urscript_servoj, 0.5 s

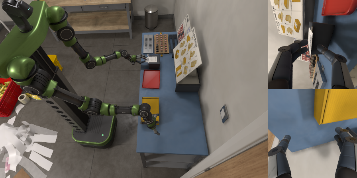R joints -1 36 60 -24 -75 -85, 766 -207 939, 34 30 -89, -16 95 26, 123, tips 0 -71 145, 12 69 147, -12 70 147. L joints 40 5 76 31 -49 -49, 602 494 873, 99 8 -14, -14 -1 -99, 24, tips 0 21 145, 12 -20 147, -12 -21 147. Torso joints 698. Base. Camera 759 -684 2155, -14 53 -83, 99 13 -9
servoj([-0.0239, 0.6292, 1.0482, -0.4220, -1.3032, -1.4857]) # right
rq_move(6) # right
set_thumb([0.000, -0.071, 0.145]) # right
set_index([0.012, 0.069, 0.147]) # right
set_middle([-0.012, 0.070, 0.147]) # right
servoj([0.6938, 0.0857, 1.3211, 0.5406, -0.8504, -0.8601]) # left
rq_move(206) # left
set_thumb([0.000, 0.021, 0.145]) # left
set_index([0.012, -0.020, 0.147]) # left
set_middle([-0.012, -0.021, 0.147]) # left
set_torso([0.698])
set_base([0.000, 0.000, 0.0000])

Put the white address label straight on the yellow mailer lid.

servoj([-0.0239, 0.6287, 1.0490, -0.4218, -1.3036, -1.4859]) # right
set_thumb([0.000, -0.070, 0.145]) # right
set_middle([-0.012, 0.070, 0.146]) # right
servoj([0.6761, 0.1181, 1.2809, 0.5364, -0.8339, -0.8498]) # left
set_index([0.012, -0.021, 0.146]) # left
set_middle([-0.012, -0.020, 0.147]) # left
set_base([0.000, 0.000, 0.0001])
